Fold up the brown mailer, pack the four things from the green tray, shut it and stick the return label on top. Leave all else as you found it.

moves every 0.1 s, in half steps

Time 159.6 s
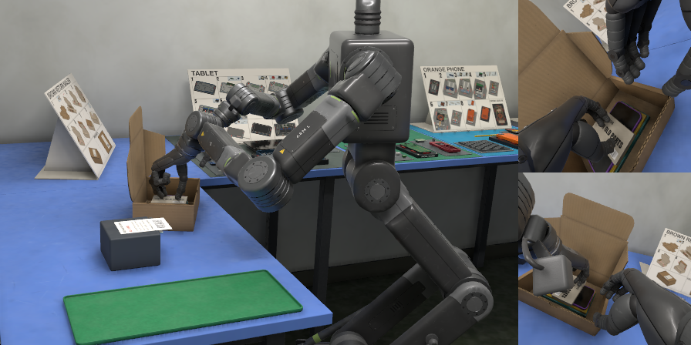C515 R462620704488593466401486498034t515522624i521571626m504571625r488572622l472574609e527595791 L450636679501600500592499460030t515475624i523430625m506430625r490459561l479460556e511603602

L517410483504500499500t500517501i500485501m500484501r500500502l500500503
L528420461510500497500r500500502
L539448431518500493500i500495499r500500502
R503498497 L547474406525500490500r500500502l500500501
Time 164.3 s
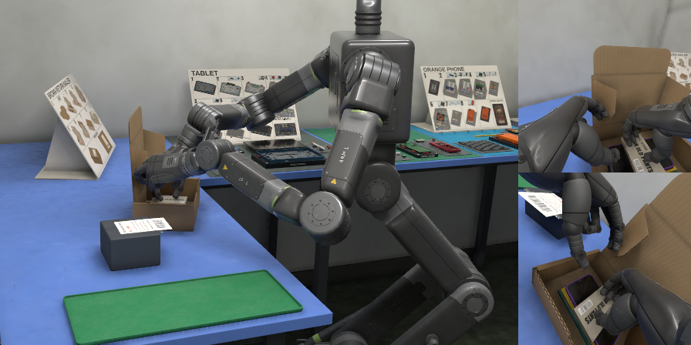C515 R449636678500600499411499455028t515527623i521570625m504570625r488572622l472574609e503595761 L446621658477572565597522510060t515492625i524418625m506414626r490460566l479461560e542615585

Rt501501500 L463506536499478511500i501497500
Rt501500501i500499501m500501501 L481504518i500502500m501502500
Rt501499501i500500501 L516500494491500495500t500495500i499509500m501507500
R505528506t500498501 L550498479483504488500t500490500i499512500m501512500
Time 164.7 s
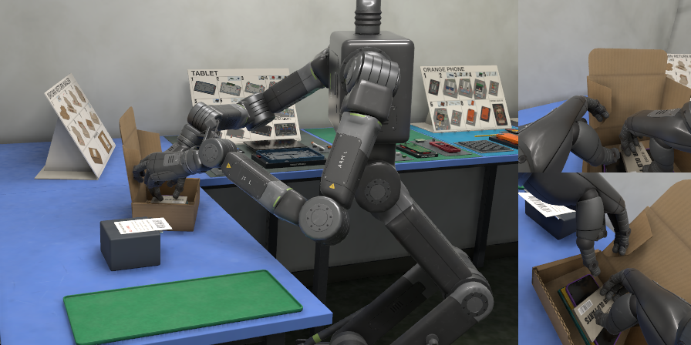C515 R449636678500600499411499455027t515527623i521569625m504569625r488572622l472574609e503595761 L445621661469574560595526517054t515490625i524422625m507419626r490460566l479461560e543620594

R511498507t500497500i500501500m500502500l500501500 L568496472476506484500i499511500m500512500
R518460509t500496501l500500501e491480510 L569494474473508483500t500490500i500505500m500505500
R524428522t500496501m500501500l500500501e491468526 L560492481469510484500t500499500i500501500
R529414541i500501500l500499500e497464544 L555488488464510485500t500496499i500503499m500503499l500500499
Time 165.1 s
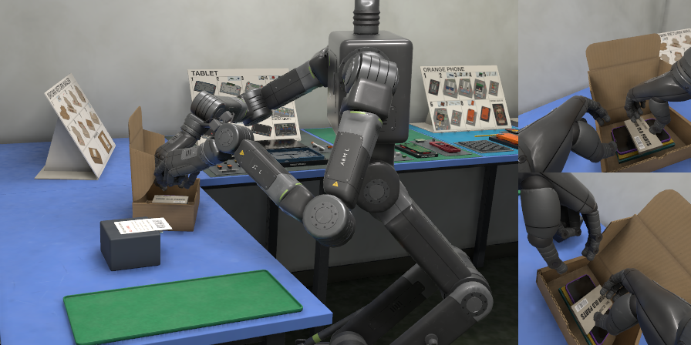C515 R452627681501600500410501456033t515523624i521570625m504571625r488572622l472574610e502592764 L458620656480586547598518508038t515481625i524429625m507427626r490460566l479461560e545617586

R534436560496502501500 L535472502464508488500t500491498i499506499m500508498r500500497l500500498
R532456570490502503500 L511450517465504493500t500495500i500501500m500503500r500500501l500499500
R521480563480504507500 L483428533472502497500t500496499i500501500r500500501
R508492550469504510500 L465414542476498499500t500501501i500497501l500500501
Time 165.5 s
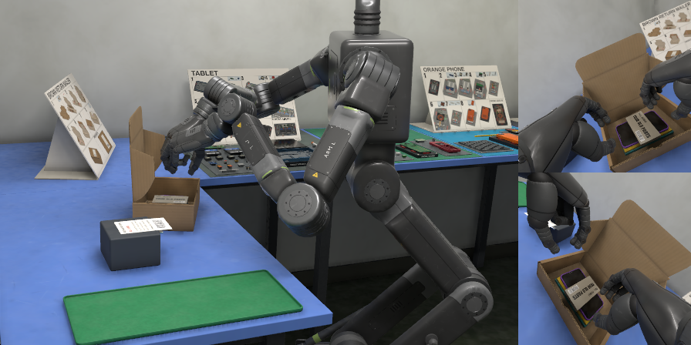C515 R457620693497599490410493458034t515522625i521571625m504571625r488572622l473573609e508589778 L459610659484595528599515503028t515475624i524432625m507431625r490460566l479460559e531613590

R502500540464506509500 L455404546477498501500
R498500535462506511500 L453402547478496502500
R500502534462506511500 L457400546478496505500
R500504534463506512500 L462400545478496505500e403410562
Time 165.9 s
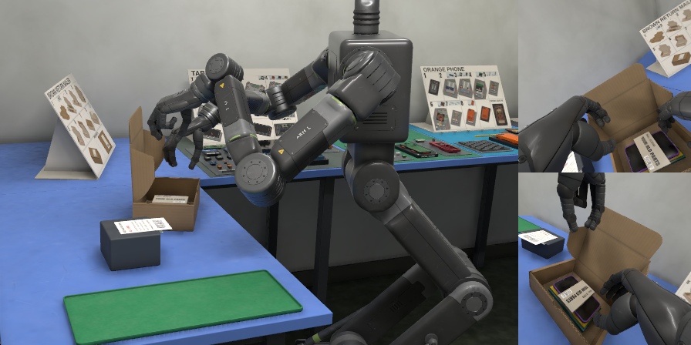C515 R456620699490593465409477465034t515522625i521571625m504571625r488572622l473574609e522592790 L450591667482598512598518503030t515476625i523431626m507431625r490460566l478461560e508602605

R501504536462508514500 L462400545478496505500e404384541
R500504534461508512500 L459406542478496505500e414366525
R500504534462506511500 L452432530485498504500e440382509
R498504533463506512500 L442460517e465410495
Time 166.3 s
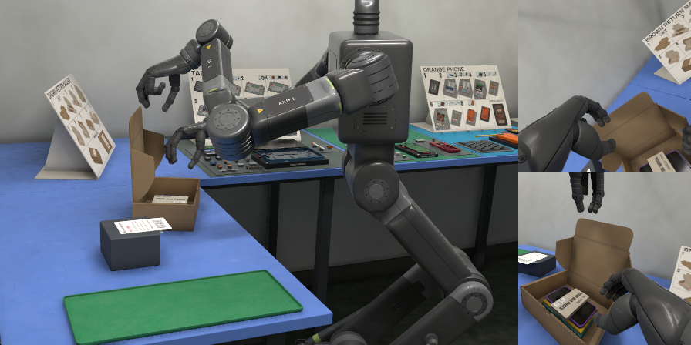C515 R455620706480580443410462477034t515522625i521571625m504571625r488572622l473574609e536593798 L440575675480598499598520502030t515476625i523431626m507431625r490460566l478461560e492578611

R499504521475504508500 L435486507e482442491
R501500507488502505500 L436494504e488452495
R500496500 L454498502e492468496
L479500499
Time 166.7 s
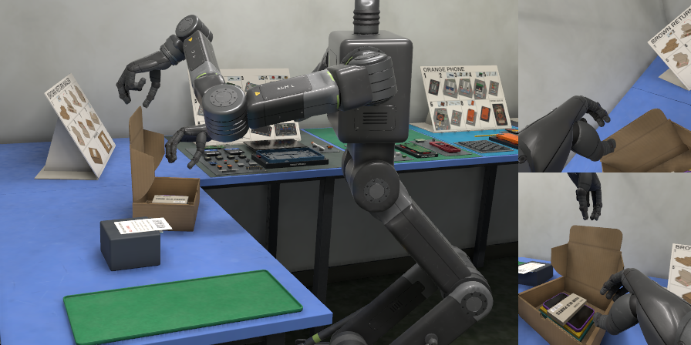C515 R455621707477574437411457482034t515522625i521571625m504571625r488572622l473574609e541594799 L429574676480598499598520502030t515476625i523431626m507431625r490460566l478461560e489567610

hold
hold
hold
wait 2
R505498496 L505498496
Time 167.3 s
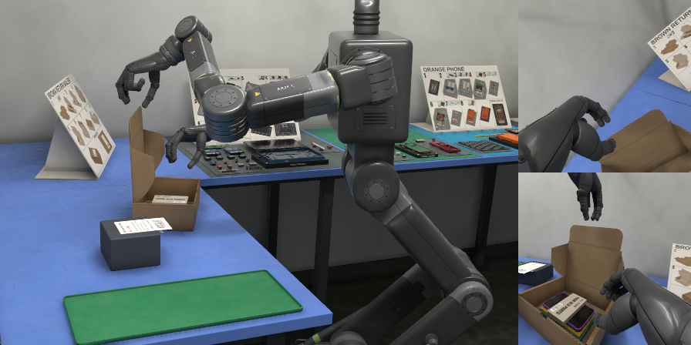C515 R455621707477574437411458482034t515522625i521571625m504571625r488572622l473574609e541594799 L429574676479598500598521502030t515476625i523431626m507431625r490460566l478461560e489567610

R506496498
R506496498
L503498497
L503498497
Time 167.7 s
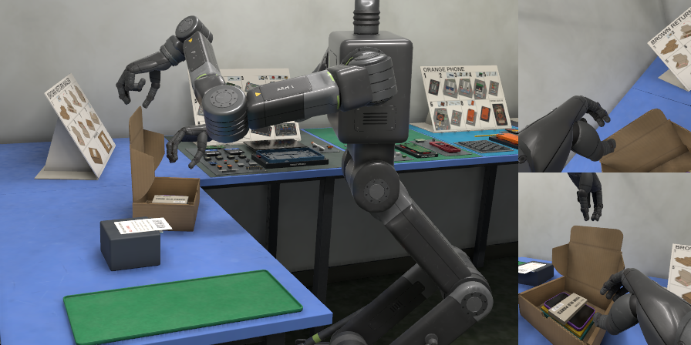C515 R455620707477574437411457482034t515522625i521571625m504571625r488572622l473574609e541594799 L429574676479598500598521502030t515476625i523431626m507431625r490460566l478461560e489567609

hold
R502502499 L503502497
R503522497 L503524497
R502542496 L502546499
R502544496 L502558499
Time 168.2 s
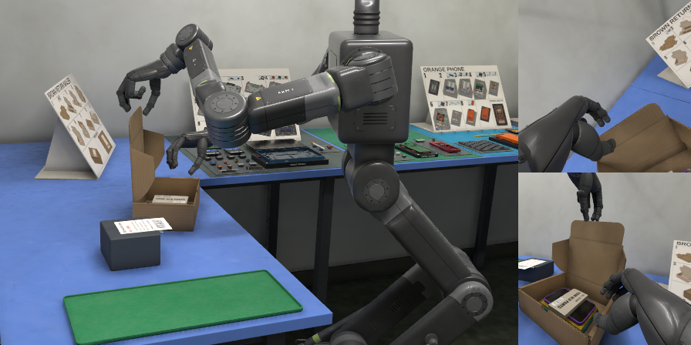C515 R455626707477574437411458482034t515522625i521571625m504571625r488572622l473574609e542596798 L429580676479598500598521502030t515476625i523431626m507431625r490460566l478461560e490570609

R500528497 L503550497
R502512499 L505532496
L502512496
Rt497496500
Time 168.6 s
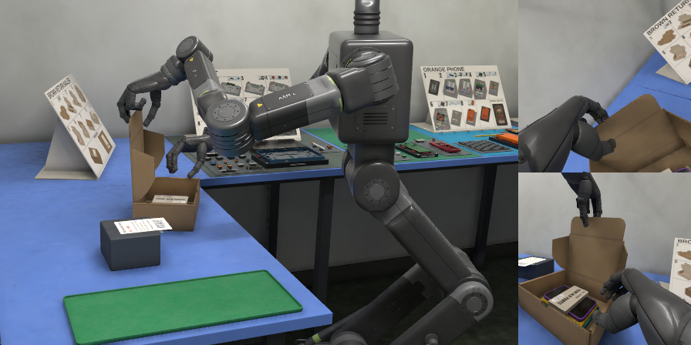C515 R455628707477574437411457482031t518525624i521571625m504571625r488572622l473574609e542597797 L430586676479598500598521502030t515476625i523431626m507431625r490460566l478461560e491575608

Rt496496500 Lt500496500i500504500m500503500
Rt495495500 L502498499t500493500i500506500m500505500
Rt495494500 Li500506500m500505500
Rt494494501 Lt500494500i500506500m500505500
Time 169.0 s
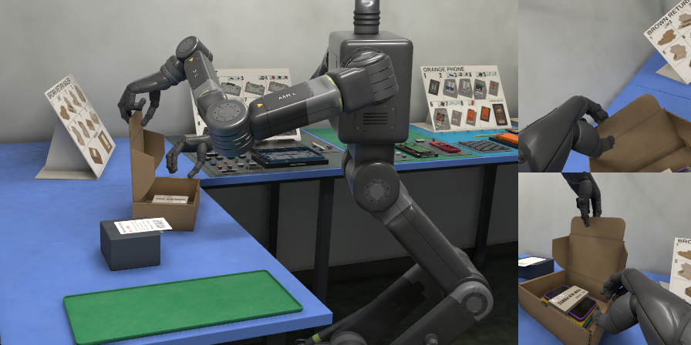C515 R455628707477574437411457482031t518525624i521571625m504571625r488572622l473574609e542598797 L429586675479598500598521502019t515470625i523436626m507436625r490460566l478461560e491575608

Rt494493501 Lt500495500i500506500m500505500
Rt493493501 Lt500495500i500506500m500505500
Lt500495500i500506500m500505500
Rt493492501 Lt500494500i500507500m500505500
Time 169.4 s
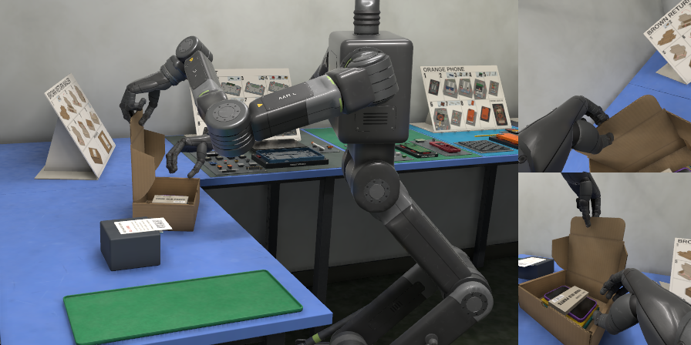C515 R455628707477574437411457482032t517525624i521571625m504571625r488572622l473574609e542598797 L429586675479598500598521502006t515464625i523443626m507441626r490460566l478461560e491575608

Rt492492501 Lt500494500i500507500m500505500
Lt499494499m500506499
Rt492491500 Lt500498500i500503499m500506500
Rt492491500 Lt500490496i499508497m499503498r500500499
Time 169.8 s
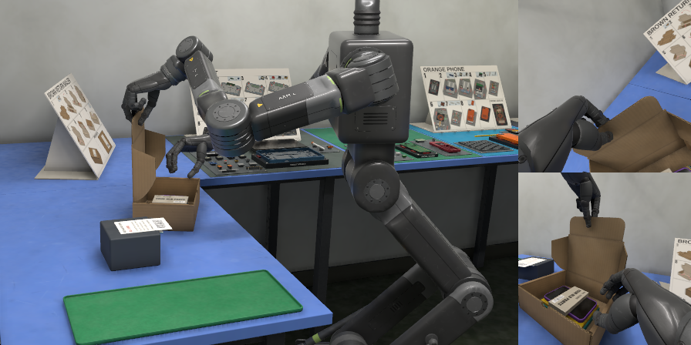C515 R455628707477574436411457482032t516524624i521571625m504571625r488572622l473574609e542598797 L430586675479598500598521502000t515462626i524447626m507447626r490460566l478461560e491575608

Rt492490500 Lt502476490i497513494m499508495r500500497l501500498
Rt491490500 Lt505462481i495517492m499512492
Lt506459478i495517492m499512493r500500497l501499497
Rt491490500 Lr500500497
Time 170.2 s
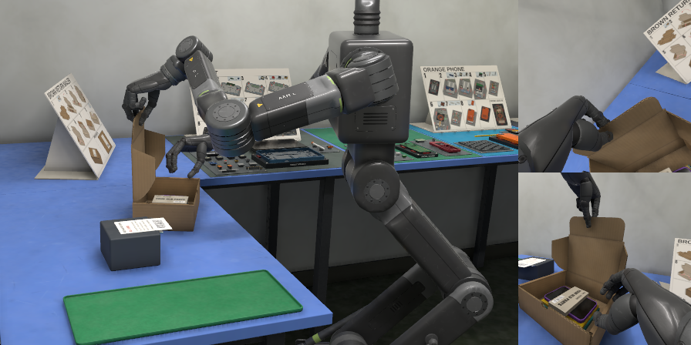C515 R455627706477574436411457482033t516524624i521571625m504571625r488572622l473574609e542598797 L430586675480598500598520503000t515461625i524449626m509449624r490460563l479460557e491575608

Lt505461479m497510494l501500498
Rt491489500 Li496519491m496512493r500500497l500500498
L499496498
Li496520490m497514492r500499497l500500498
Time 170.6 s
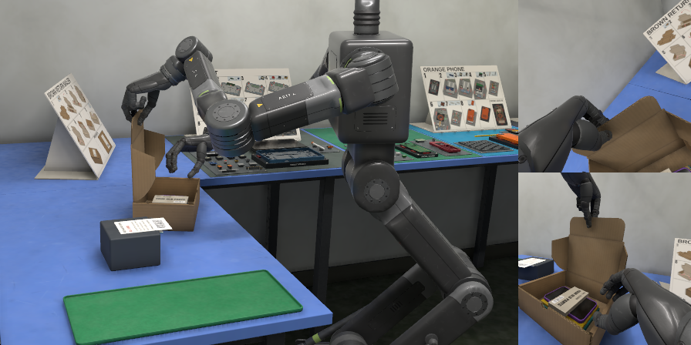C515 R455627706477574436411457482033t516523624i521571625m504571625r488572622l473574609e542598797 L429586676480598500598520502000t514460624i523448626m502448624r490460560l479460555e491575608

Rt490489500
Lm502513492r500499497l500499498
Rt490489500
hold
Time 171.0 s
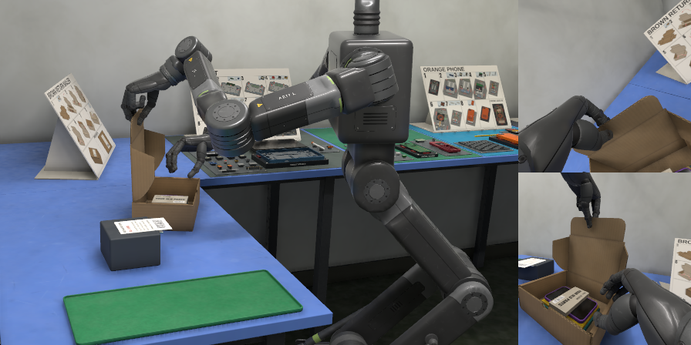C515 R455627706477574436411457482033t515523624i521571625m504571625r488572622l473574609e542598797 L429586675480598500598520502000t516460625i525448626m509448624r490459557l478459552e491575608

Rt490488500 L506496501499500508500r500499499l500499498
L513500500499500524500
L517504499499500537500e514520473
L520506499499500540500r499498499
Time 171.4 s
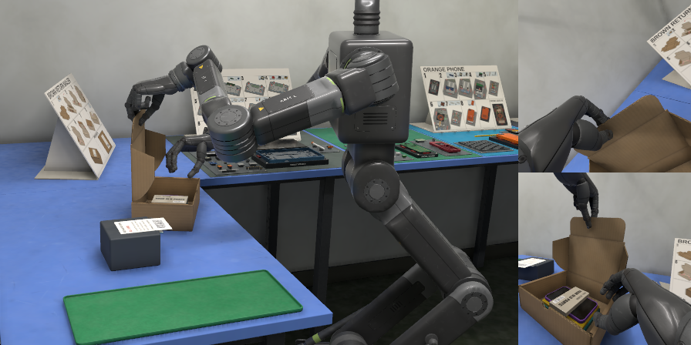C515 R455627706477573436411457482033t515523624i521571625m504571625r488572622l473574609e542598797 L431587676463593499593537502000t516459624i525448626m509447624r490458556l478459551e493577605

L517508499499500540500
L512510498499500540500
L506512498501500541500
Rt491487500 L502514499501500541500
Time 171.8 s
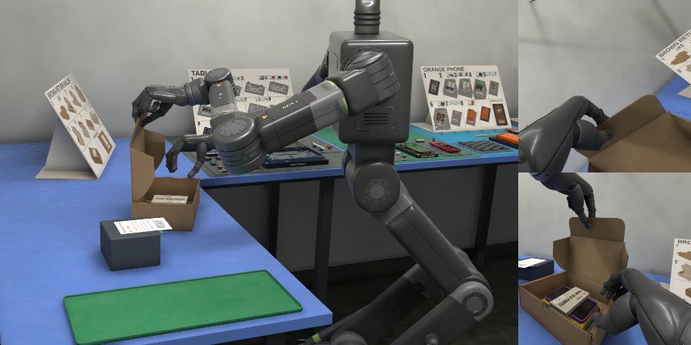C515 R455627706477573436411457483033t515523624i521571625m504571625r488572622l473574609e542598797 L432587676439579499579561503000t516459624i525448626m509447624r490457556l478458551e496582601

L499516498498500541500e518526485
L500518500498500541500e517524489
L502520499498500541500e518526490
L502522499499500543500e520530493
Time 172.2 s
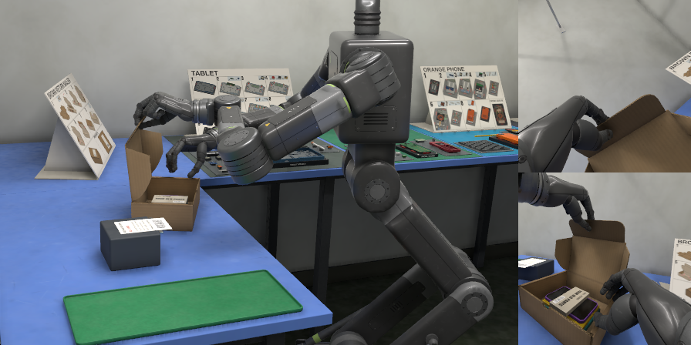C515 R455627706477573436412457483033t515523624i521571625m504571625r488572622l473574609e542598797 L432589676420560498560580502000t517459624i525447626m509447624r490457556l478458551e499587599

L502526499499500543500e519528497
Rt491486500 L502530499499500543500
L502534499498500541500
Rt492486500 L502538499496500539500
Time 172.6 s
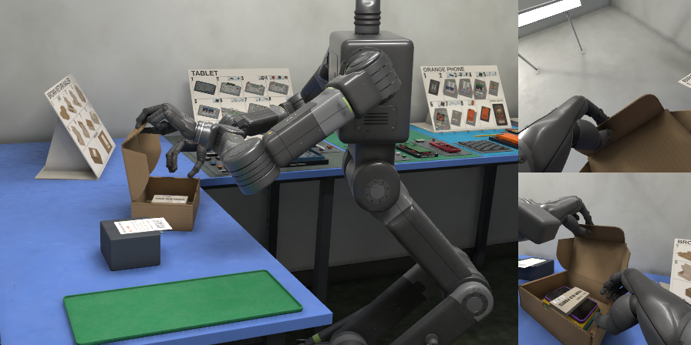C515 R455627706477573436412457483033t515523624i521571625m504571625r488572622l473574609e542598797 L432592676406534498534594502000t517458624i525447626m509446625r490457556l478458551e503593599

L502542499499500540500t504465481m496516491
L502542499499500540500
L502536499499500530500
L499524498497498515500
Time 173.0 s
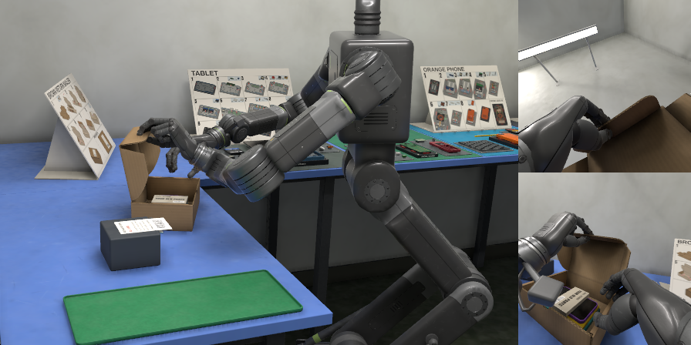C515 R455627706477573436412457483033t515523624i521571625m504571625r488572622l473574609e542598797 L433597676401511498511599501000t516458624i525447626m505446625r490457556l478458551e505598603

Rt492485500 Lt505466481m500515492
hold
hold
L499498498499500483500t502482492i496512495m499508496e495490488
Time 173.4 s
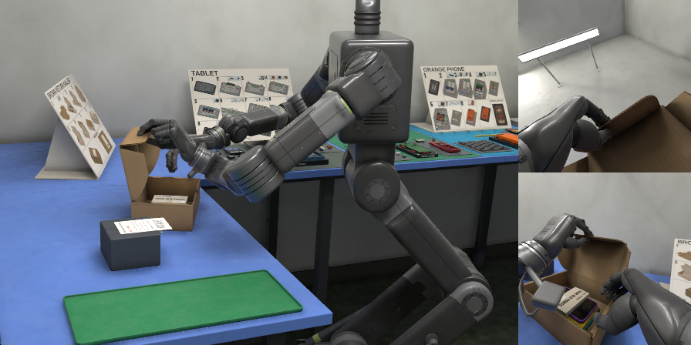C515 R455627706477573436412457483033t515523624i521571625m504571625r488572622l473574609e542598797 L433597676401510498510599501000t516458624i525447626m507446625r490457556l478458551e505598604

L502486499500500469500t499500500i500501500m499501500
L504478499501500463500t500501500i500499500m499499500
L506478498501498463500t500499500m499500500
L507480499499500467500t500500499m499500499
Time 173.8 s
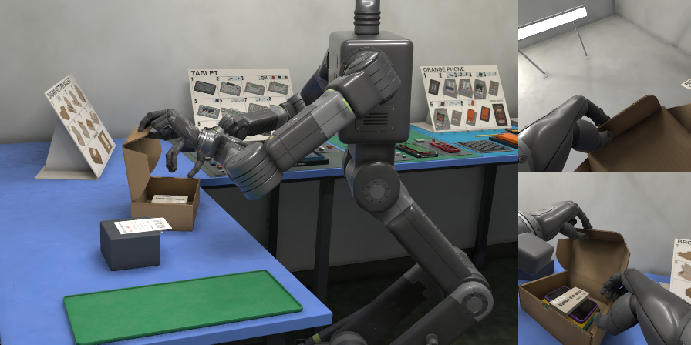C515 R455627706477573436412457483034t515523624i521571625m504571625r488572622l473574609e542598797 L434594676406533498533594502001t516460625i526444627m506444625r490457556l478458551e505596600

L510482499499500474500
L512482498501500479500t500506499i500493499m499494499r500501501l500501501e492486494
L512482498501500479500t499505500m500495500r500501502
L513482500499500480500t499510500i498490498m500490500r500502506l501502505
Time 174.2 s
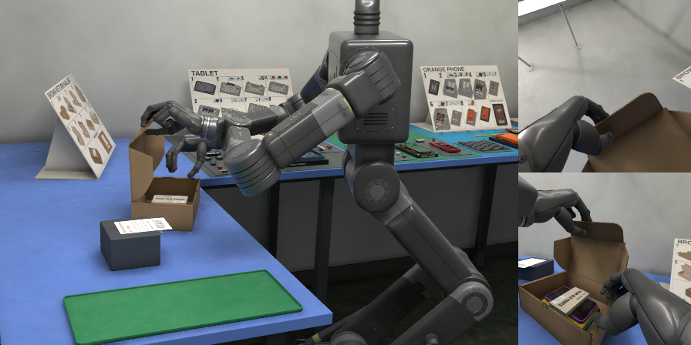C515 R455627706477573436412457483034t515522624i521571625m504571625r488572622l473574609e542598797 L437591676412547498547588501010t516464624i525439626m505439624r490458557l478459552e504593598

Rt493486500 L516480500499500480500t499505501i498497500m501495501r500500505l501501504
L528470500501500479500t500508501i499495500m501492501r500501503l501502504
L541462499501500479500t500504500i500498500r500500502l501500504
L555456494501504479500t500508500i500493500m500492500r500500502l501500504e492484496
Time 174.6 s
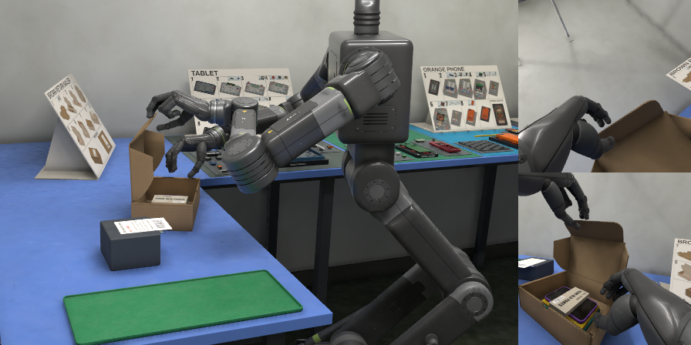C515 R455627706477574436411457482034t515522624i521571625m504571625r488572622l473574609e542598797 L443586676420560499560580502025t515472624i524434625m506431626r490459562l479461557e502591598

R504504505 L556458482502508477500t500502500i500499500m500499500r500500502e495480481
R503484513 L539474460505516475500t500506500i500494500m500496500r500500502l500500502e514478442
R501460523503500497500t493486500i500502500m500502500r500502500l500502500 L519496442508526475500t500503500i500498500m500499500r500500502e536476402
R497452528505494496500t495492500 L506508430509530474500t500505500i500494500m500496500e555466376
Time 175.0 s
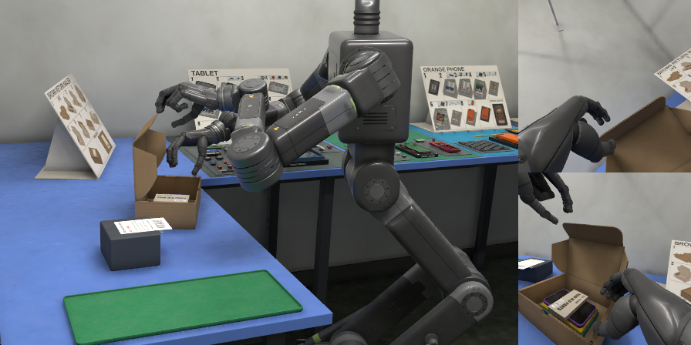C515 R455623710478575437411458482048t509509624i521572625m504572625r488573622l473574609e542594800 L451582668431572511572569495035t515478624i524429625m506427625r490459565l479461560e505587588

R495460528506488495500t502502500i500504500m500504500r500504500l500504500 L507510427511532475500t500502500i500498500m500500499r500501501e567456374
R492472530506484492500t505509500 L507508427511532475500t500504500i500496500m500497500r500501501
R492478530506482492500t506501500m500503500r500504500l500504500 L508510431511532475500i500498500m500499500
R490478532506484492500t504505500i500502500m500503500r500502500 L504510436509530477500t500504500i500496500m500496500
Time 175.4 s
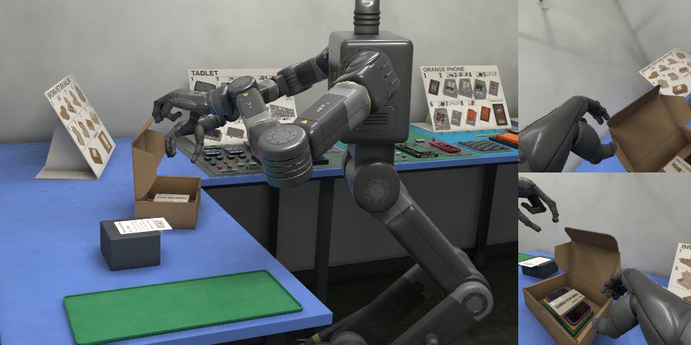C515 R454618715487578438412463472046t513514625i521575625m504575625r488576622l473578609e535576807 L452585657447580527580558485041t515481624i524425625m506425625r490460566l479461560e519578565

R490480532506488492500m500504500 L502512443509528480500t500503500
R492482530506488492500t501502500i500503500m500506500r500502500l500503500 L501518448508526478500t500504500i500496500m500496500
R493480529506484492500 L499530443507526474500
R493480529506482492500t500497500i500504500m500504500r500504500l500504500 L497536440507526471500t500504500i500497500m500497500
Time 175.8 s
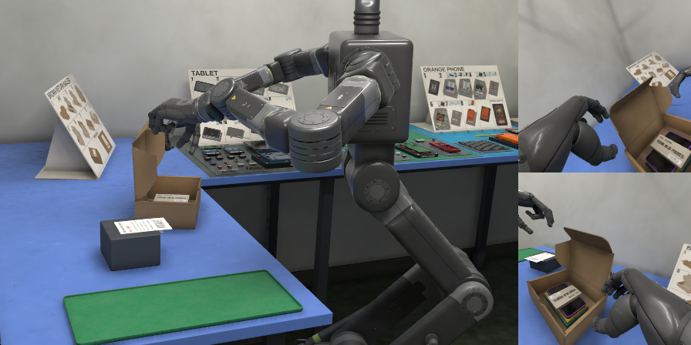C515 R452614722498581442413470461050t515515625i521578625m504581625r488579622l473582609e531565809 L453590645469586541584544470049t515485624i524421625m506421625r490460566l479461560e532567553

R495480525506484492500t500498500m500501500 L495540444505524472500
R494482524506486492500r500502500l500501500 L493538451505522475500t500501500i500499500m500499500
R494482524506486492500t500497500i500503500m500502500r500503500l500502500 L493540454505522475500t500502500i500497500m500498500
R492484525505486493500 L493540454505522475500i500498500
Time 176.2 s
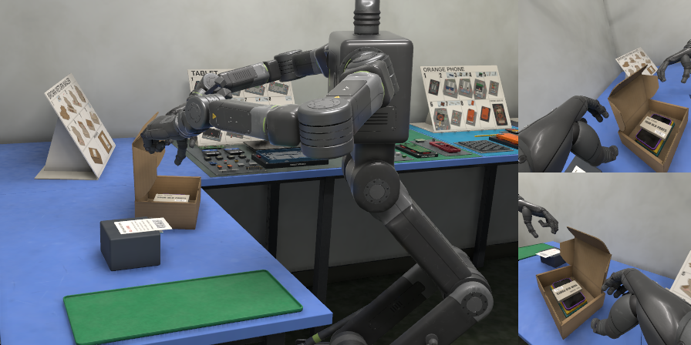C515 R451611727508584446416476451055t515512625i521582625m504582625r488582622l473585609e531565808 L453598634491588547586531459054t515487624i524419625m506419625r490460566l479461560e536560550

R491482526506486495500t500497500i500503500m500503500r500503500l500503500 L494544453505522475500t500504500i500496500m500496500
R492480528506486492500 L496548451505526472500
R495480525506486492500 L497542456505524475500
R497488515 L499522474504516486500
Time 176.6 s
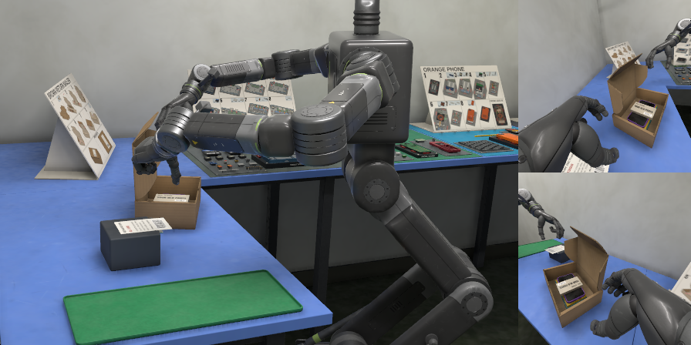C515 R450608732517585450420482442059t515510625i521584625m504584625r488584622l473587609e528564807 L452607625514585550583518446060t515491624i524416625m506416625r490460566l479461560e533563551

hold
L503498500
hold
hold
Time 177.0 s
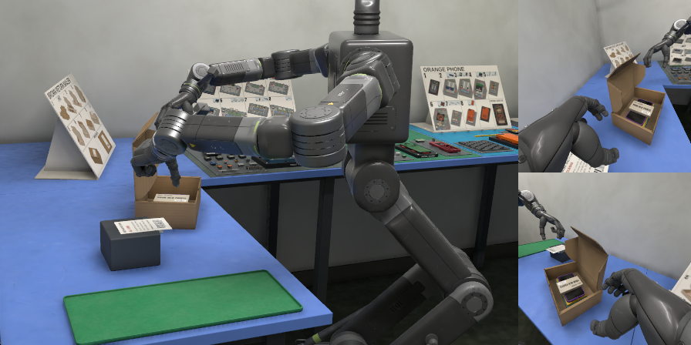C515 R450608733518585451421483442059t515510625i521584625m504584625r488584622l473587609e528564807 L452607625515585550582518445060t515491624i524416625m506416625r490460566l479461560e533564552

hold
hold
R501500502 L503498503
hold
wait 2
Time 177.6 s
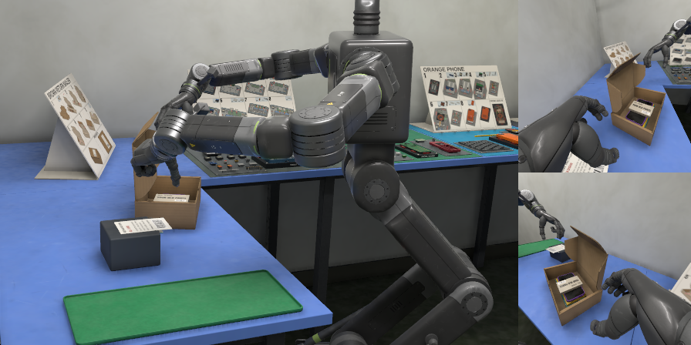C515 R450608733518585451421483442059t515510625i521584625m504584625r488584622l473587609e528564807 L452608625515585550582518445060t515491624i524416625m506416625r490460566l479461560e533564552

R482486497489496512500 L483488511510502509500
R462474492477494522500 L465478527519502520500
R451470491471492527500 L454472536526504525500
R450472490471492527500 L451472535527504527500
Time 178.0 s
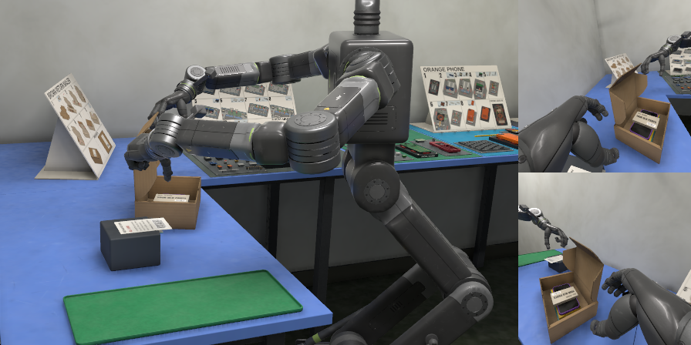C515 R443604731510580441426466442059t515510625i521584625m504584625r488584622l473587609e526569805 L446604630507581559578532447060t515491624i524416625m506416625r490460566l479461560e530568554

R450472490471492527500 L451472535527504527500
R452470486471494527500 L453472537527504529500
R460474474474494525500 L459476542525502526500
R473482458478494521500e474554454 L470482551522502523500
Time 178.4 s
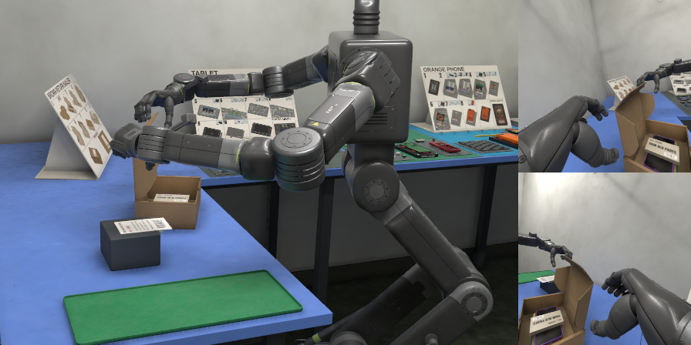C515 R433598728500568426437443448059t515510625i521584625m504584625r488585622l473587609e520578797 L436599638495569572568555452060t515491624i524416625m506415625r490460566l479461560e525579561

R490492435487496513500e484550459 L485490567514502514500
R506500422 L500498578
R514502429 L510500572
R514502444 L513502557
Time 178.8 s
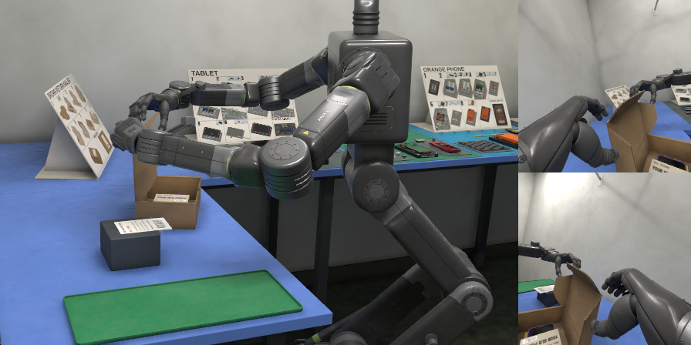C515 R432598714498563423441437450059t515510625i521584625m504584625r488585622l473587609e518586791 L434598652491564576564562455060t515491624i524416625m506415625r490460566l479461560e520584567

R511502454 L518506540503502503500
R512504459498498501500 L524510529504508507500
R525510471494490508500 L537516516509516514500
R541514487489480515500 L548518507513522518500t501500500
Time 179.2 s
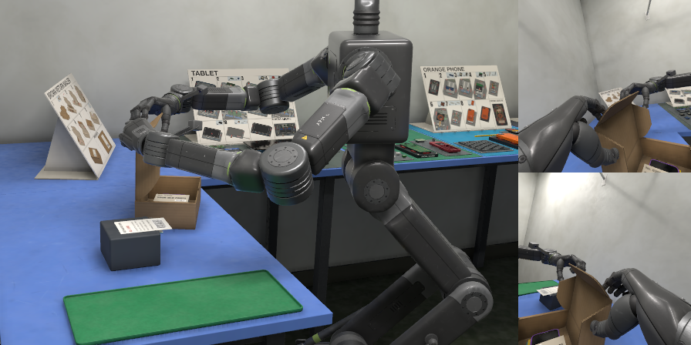C515 R435599706498562422444435449060t515509625i521584625m504584625r488585622l473587609e518589789 L439600658492561579559566454061t514491624i524415625m506415625r490460566l479461560e521589570

R551520496485476520500 L552524501514520523500i500501500
R555522501482476523500t501500499 L554528499514516523500
R555530504484486521500e537552482 L551536499509506521500
R551538505490496519500 L546540498506498516500i499504500e553546511
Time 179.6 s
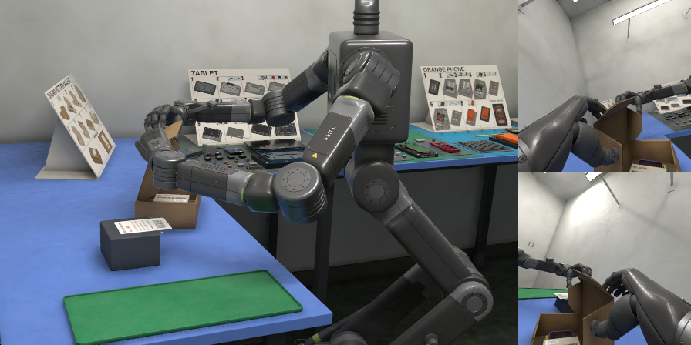C515 R446604706502553416461423450060t515509624i521584625m504584625r488585622l473587609e523598786 L448604659492553584543578455062t515491624i524413625m506415625r490460566l479461560e529599573

R544542503497502513500t501500500 L537542501496498508500e537528503
R534542497507500505500 L528540505488506502500i499506500
R522540492519490497500 L518536509479514494500i499506500
R515534487528482493500t500500501 L510532512474518488500t500499500i499506500
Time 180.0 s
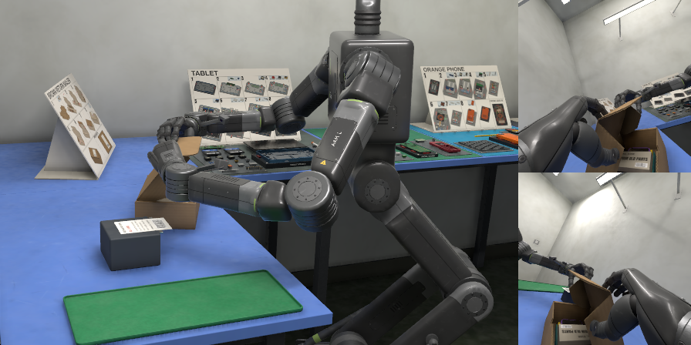C515 R453612706500557418466423447061t515509624i521585625m504584625r488585622l473587609e529601787 L455612660493558581540576449061t515492624i524415625m506415625r490460566l479461560e533602573

R513536487532484492500 L512536511471514487500
R517540489532492492500t500501501 L515540511470508492500i500504500
R515528493522498495500 L514528507i500503500
L507508502492500499500i500502500
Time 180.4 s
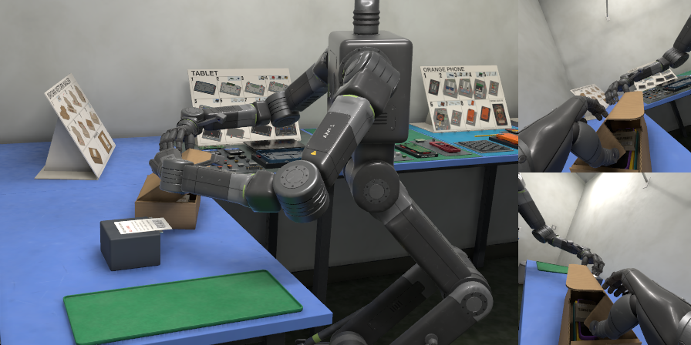C515 R455620704509571430467436430061t515509625i521585625m504584625r488585622l473587609e525597788 L457620661502572570540563434060t515491624i523418625m506415625r490460566l479461560e528597571

Ri499498500r500499500l500498500 Lt500498500
Rt500505499i499496500m500498500r500494500l500494500 Li500500501
Rt500506499i500495500
Rt500506499m500498500l500496500
